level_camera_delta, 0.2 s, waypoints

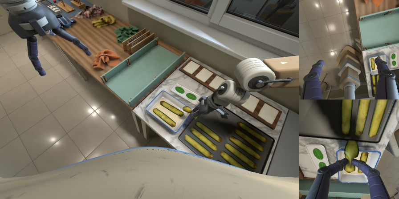R 222 542 238, -17 97 15, -64 0 -77, 4, tips 0 -10 146, 0 11 146. L -270 267 294, 0 100 0, 79 0 61, 126, tips 0 75 146, 0 -74 147. Base. Head 0 60. Camera 663, 0 87 50, 100 0 0

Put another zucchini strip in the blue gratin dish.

R468500493501498502496t500503499i500496498 L500500500 B500500500 E500499
